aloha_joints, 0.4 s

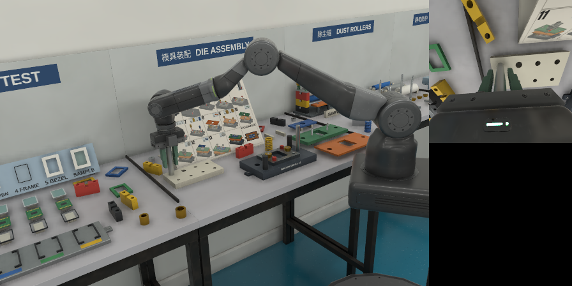R joints -15 70 35 0 74 51, 777 125 66, 0 0 -100, -58 -81 0, 32. Torso joints 464. Base. Camera 127 1200 600, 38 -86 -35, -92 -38 -7
[-0.263, 1.227, 0.615, -0.002, 1.294, 0.885, 0.29, 0.464, 0.000, 0.000, 0.000]

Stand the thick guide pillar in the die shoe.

[-0.263, 1.228, 0.612, -0.002, 1.296, 0.884, 0.00, 0.463, 0.000, 0.000, 0.000]
